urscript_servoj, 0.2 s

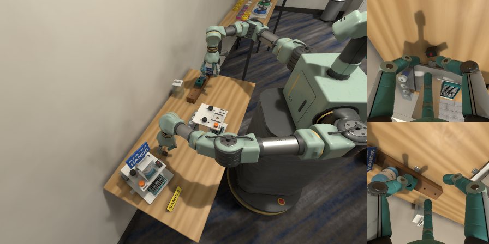R joints 90 65 -81 106 -130 123 106, 453 -380 198, 0 0 -100, 30 95 0, 63, tips 0 -40 146, 35 20 146, -34 20 147. L joints 88 12 -103 52 -117 78 -157, 698 116 79, 26 1 -97, -96 -3 -26, 35, tips 0 26 146, 22 -13 146, -22 -13 147. Torso joints 305. Base. Camera 494 548 884, 11 -60 -79, -99 -9 -7
servoj([1.5625, 1.1356, -1.4053, 1.8470, -2.2753, 2.1384, 1.8541]) # right
rq_move(142) # right
set_thumb([0.000, -0.040, 0.146]) # right
set_index([0.035, 0.020, 0.146]) # right
set_middle([-0.034, 0.020, 0.147]) # right
servoj([1.5284, 0.2138, -1.8054, 0.9145, -2.0351, 1.3657, -2.7395]) # left
rq_move(192) # left
set_thumb([0.000, 0.026, 0.146]) # left
set_index([0.022, -0.013, 0.146]) # left
set_middle([-0.022, -0.013, 0.147]) # left
set_torso([0.305])
set_base([0.000, 0.000, 0.0000])

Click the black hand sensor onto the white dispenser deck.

servoj([1.5622, 1.1364, -1.4052, 1.8470, -2.2749, 2.1380, 1.8536]) # right
rq_move(141) # right
set_middle([-0.034, 0.020, 0.146]) # right
servoj([1.4821, 0.2159, -1.8026, 0.8996, -2.0355, 1.3016, -2.7868]) # left
set_thumb([0.000, 0.025, 0.146]) # left
set_middle([-0.022, -0.012, 0.146]) # left
set_base([0.000, 0.000, 0.0002])
